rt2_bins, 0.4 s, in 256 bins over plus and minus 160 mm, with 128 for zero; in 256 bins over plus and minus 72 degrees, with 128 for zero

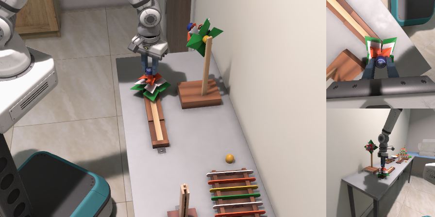R 332 -365 118, 0 0 -100, 1 100 0, 27. Base. Camera -632 -935 1037, 63 34 -70, 48 -88 0

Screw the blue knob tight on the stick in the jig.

0 128 129 128 129 127 73 158 128 128 128
